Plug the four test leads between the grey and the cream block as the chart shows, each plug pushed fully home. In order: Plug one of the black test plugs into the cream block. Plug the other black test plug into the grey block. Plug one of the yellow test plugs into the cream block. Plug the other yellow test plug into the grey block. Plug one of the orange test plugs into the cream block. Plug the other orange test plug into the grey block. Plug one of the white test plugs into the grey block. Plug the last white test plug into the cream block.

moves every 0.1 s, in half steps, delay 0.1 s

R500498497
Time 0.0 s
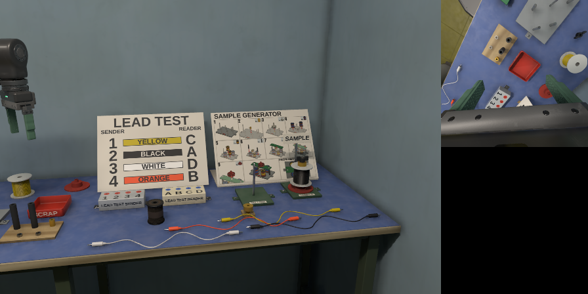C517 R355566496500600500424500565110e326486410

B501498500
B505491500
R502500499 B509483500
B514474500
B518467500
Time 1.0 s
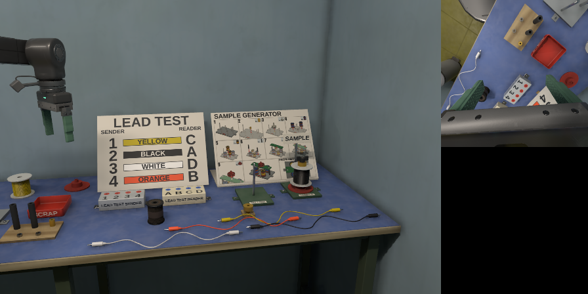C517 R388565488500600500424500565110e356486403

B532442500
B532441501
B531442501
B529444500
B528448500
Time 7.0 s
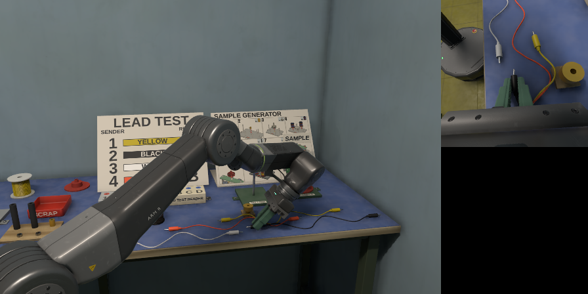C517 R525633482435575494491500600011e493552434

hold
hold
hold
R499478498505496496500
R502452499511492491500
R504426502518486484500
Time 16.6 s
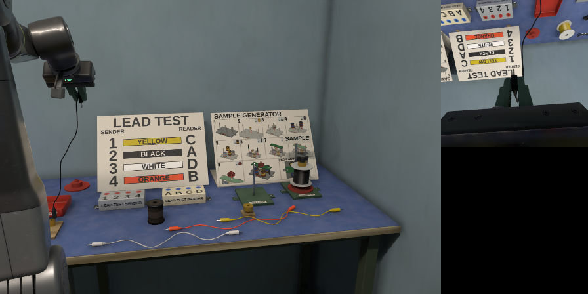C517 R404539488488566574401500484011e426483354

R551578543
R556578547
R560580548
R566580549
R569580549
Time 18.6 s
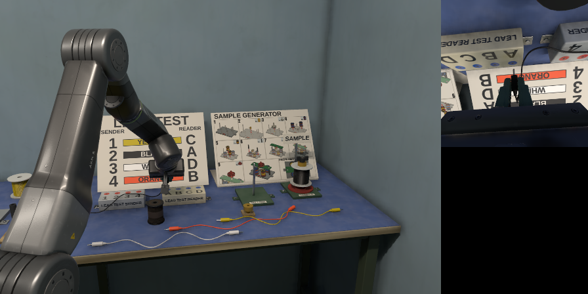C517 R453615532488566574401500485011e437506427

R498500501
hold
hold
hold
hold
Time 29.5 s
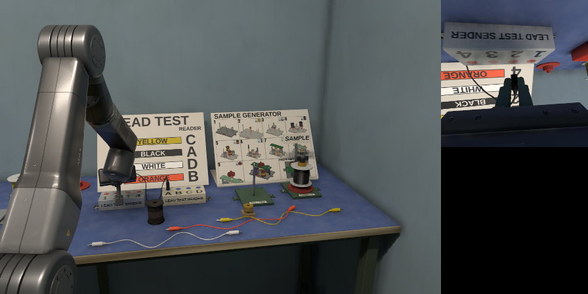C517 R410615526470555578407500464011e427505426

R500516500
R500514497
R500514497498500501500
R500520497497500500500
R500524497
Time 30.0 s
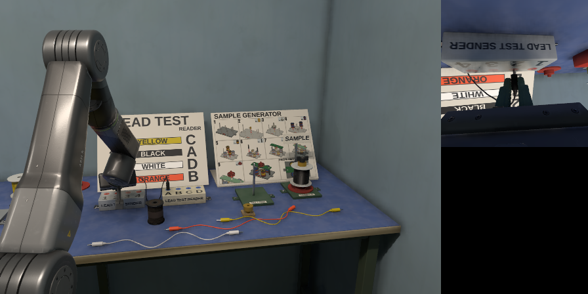C517 R410620526471555578407500464011e427507429

R500524497
R502522499496500498500
hold
R500504497497500500500
R500496497500500500500
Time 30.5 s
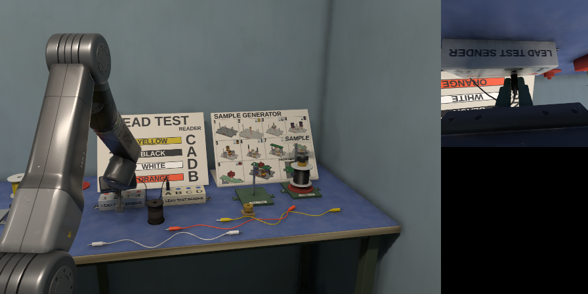C517 R410622526470555578407501464011e428509431

R500494497
hold
hold
R502494496501500502512
hold
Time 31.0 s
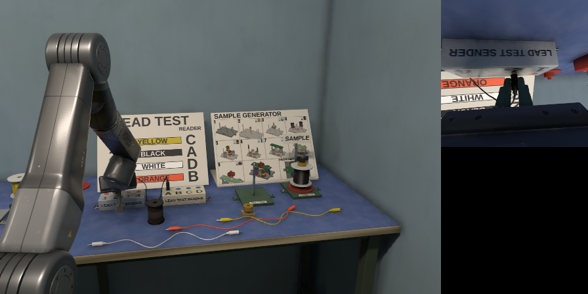C517 R410622526470555578407501464011e428508431

hold
hold
hold
R500498497
R504494489
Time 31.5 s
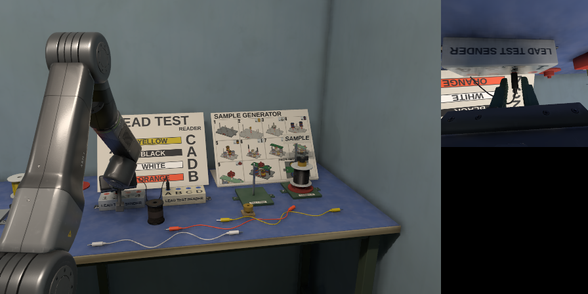C517 R410621526470555578407500464023e428508431

R511480470
R526464451496504501500
R546454437488510505500
R557460440481516511513
R560476462475520514500
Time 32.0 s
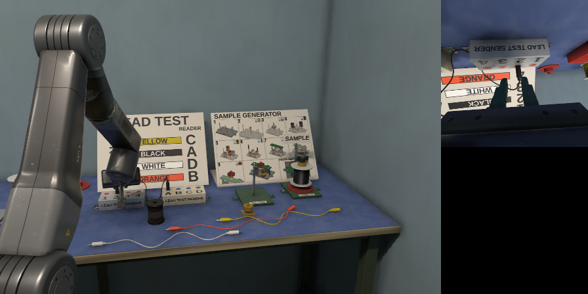C517 R417613515472559576405495469023e429501420

R561486482472524514521
R563488488469528516500
R568488487466530516500
R572490486465530517500
R578490483462532520500
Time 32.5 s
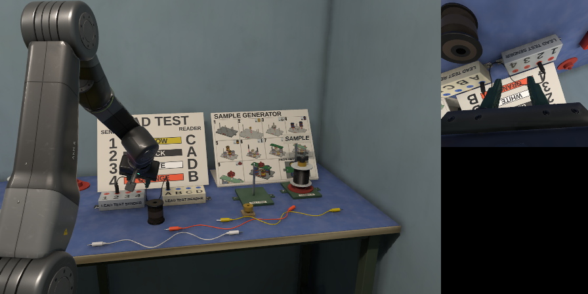C517 R435609509478575562403475497044e428496412

R584492481457536521500
R584494481457536521500
R582498479457536521500
R581500478459536522500
R581504478459534522500
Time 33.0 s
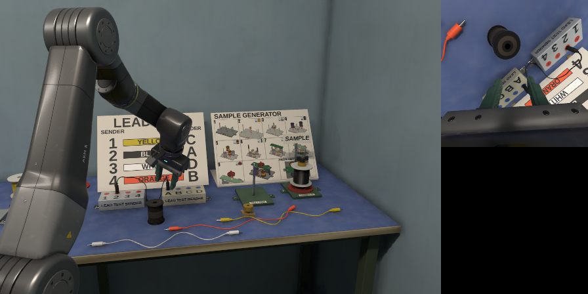C517 R458608504477590536417463541044e436498415

R583506476459534522500
R583508476459534522500
R581510475457534521500
R580514476457534521500
R580516476459534522500
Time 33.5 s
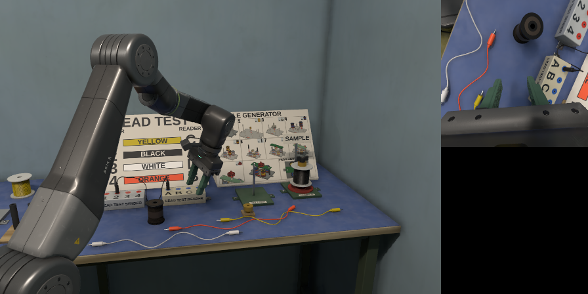C517 R478610499466593510441470575044e452509426

R578516477460534521500
R571512478464532520500
R562510481468528517500
R548508485475520514500
R529506491484512509500
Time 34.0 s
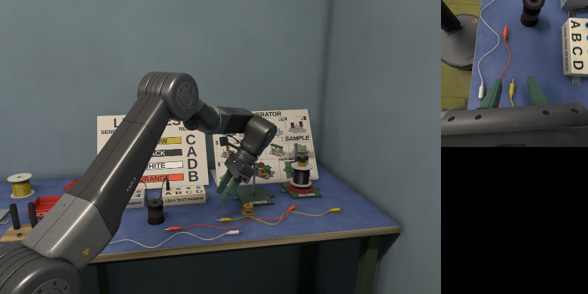C517 R501614493447584489474496597044e471528435

R512500495
hold
hold
R499500498
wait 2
R497500500
hold
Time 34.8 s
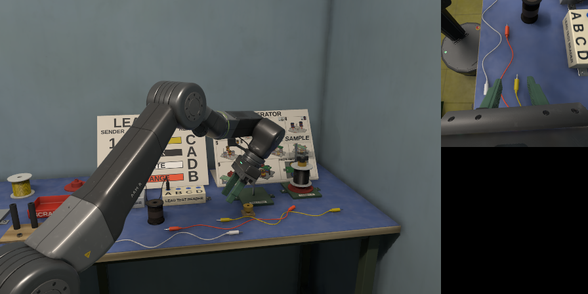C517 R503615492444582487478500597044e475533437

hold
R499510498500508500482
R499526498498516501478
R499540498500520503500
R497548500500518506500
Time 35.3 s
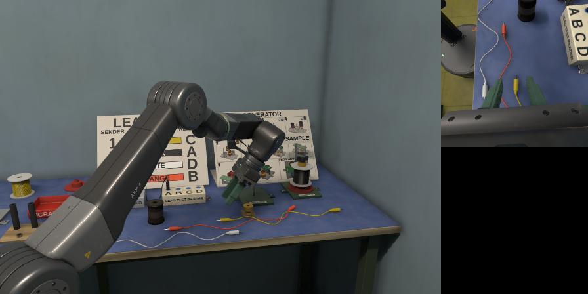C517 R503618492443582490484500599030e475533437

R496548498499510508500
R496546498499504511500
R497538497499500511500
R499530498499500508500
R499516498
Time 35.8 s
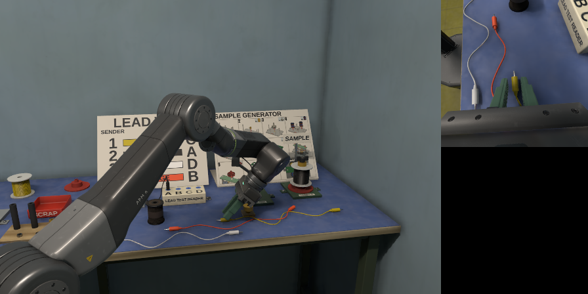C517 R502631492436576494492501600022e480541439

R499506498
hold
R499498498500500500478
R499498498
hold
hold
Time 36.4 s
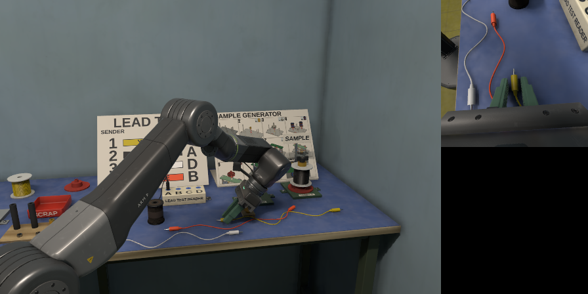C517 R502633492434575495492501600022e481543439

hold
hold
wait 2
R501478489505496496500
R506456479510492494500
R512432471518486487500
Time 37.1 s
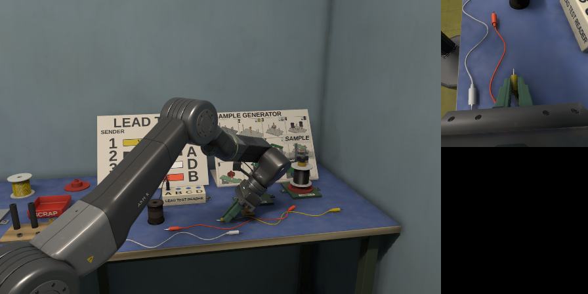C517 R502632492435576495491499600011e480541438

R519416467524480482500
R532408473530476474500
R543412479533472471500
R545416485536470471500
R546420489538470470500
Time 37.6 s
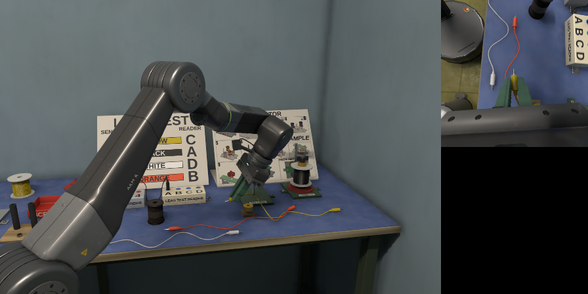C517 R510610484452587504470479593011e474520426

R547418491538470470500
R547418491538470470500
R546418492538470470500
R544416493538470470500
R546416492536470471500
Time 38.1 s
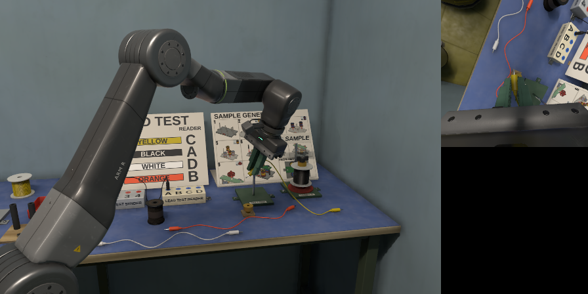C517 R523587482473593527437462567011e468506411

R543416492536470471500
R543414492538470470500
R542410493538470470500
R537406494536472471500
R530402495535472473500
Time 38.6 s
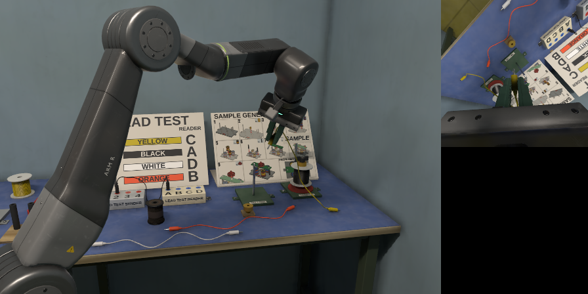C517 R536563480487584553411467531011e465499399

R523396496533474474500
R516394497532476475500
R509394498529478478500
R506398498526480481500
R503404500523482483500
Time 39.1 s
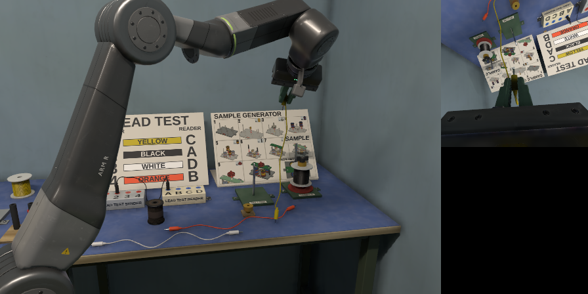C517 R542538479490569572401483503011e465496392

R500410500521484485500
R497426500516486488500
R497448500512490492500
R497474500507496496500
hold
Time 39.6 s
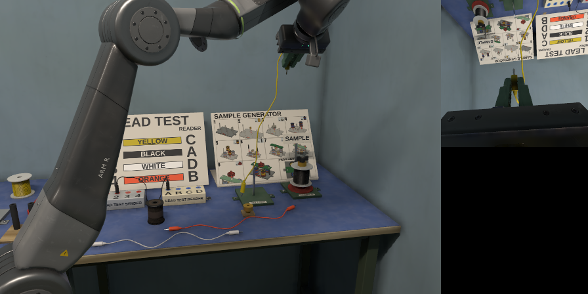C517 R543513480487556582401499485011e467497390

hold
hold
hold
hold
R497498500
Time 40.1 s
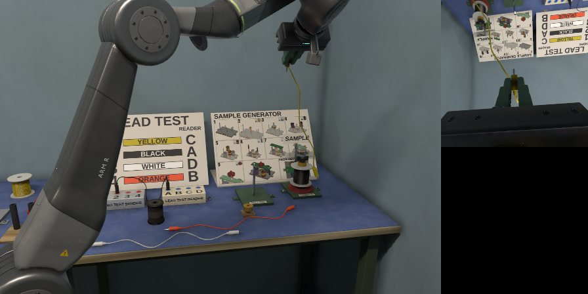C517 R543512479487555583401500485011e467496390

hold
hold
hold
hold
hold
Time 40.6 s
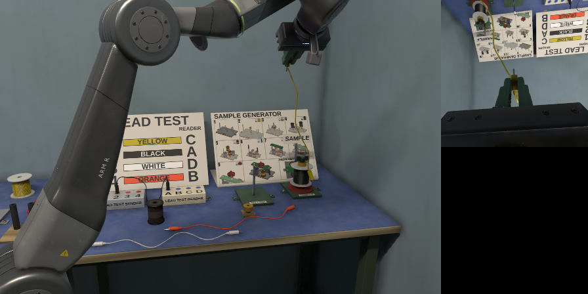C517 R543512480487555583401500485011e467497390

hold
hold
hold
hold
hold
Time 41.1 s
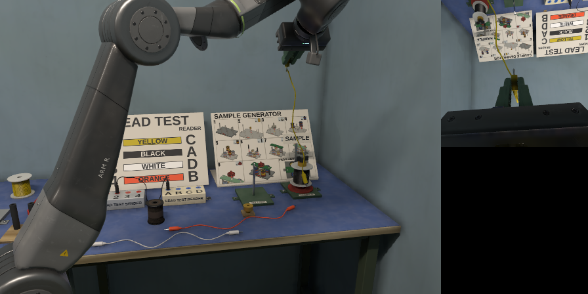C517 R543512480487555583401500485011e467497390

hold
hold
hold
hold
hold
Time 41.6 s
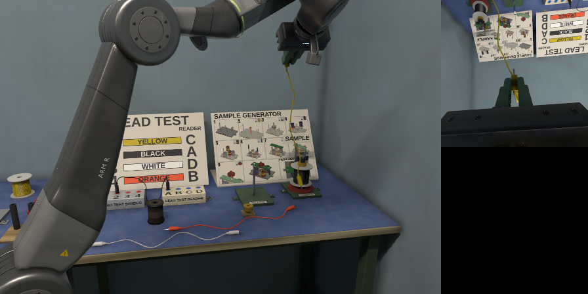C517 R543512480487555583401500485011e467497390

hold
hold
hold
hold
hold
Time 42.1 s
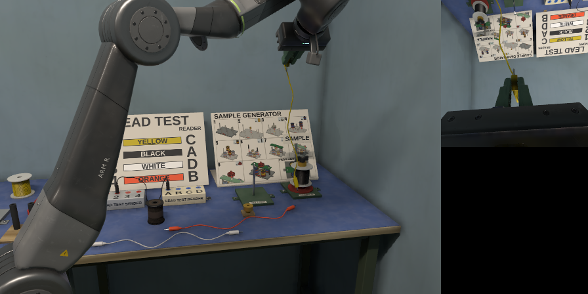C517 R543512480487555583401500485011e467497390

hold
hold
hold
hold
hold
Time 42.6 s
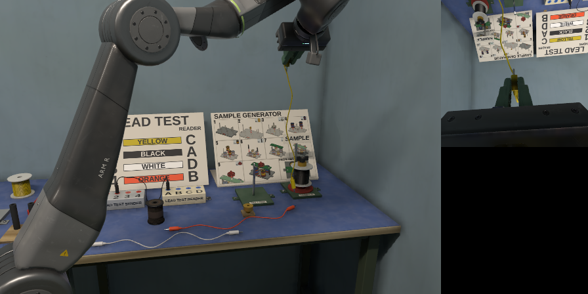C517 R543512480487555583401500485011e467497390

R494498500
R484498500
R473498499
R462498499497500500500
R455498499496500498500
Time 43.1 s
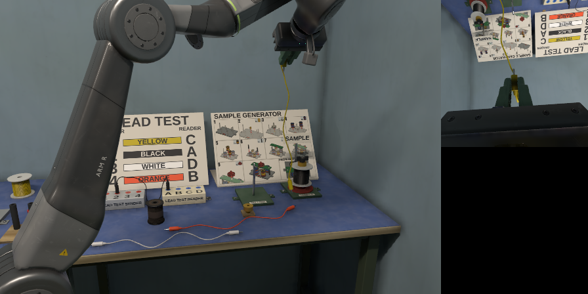C517 R540513480487555583401500485011e464495389

R452498499
R448498498497500500500
R439498497494500500500
R428498499
R416498501496500498500
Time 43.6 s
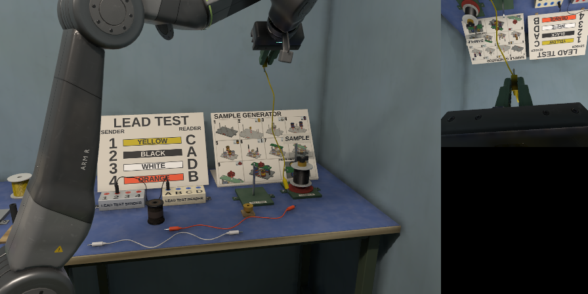C517 R526513480488558581401500485011e453490385

R406498499494498500500
R404498498494498500500
R404498498494500500500
R404498498494500500500
R404498498494500500500
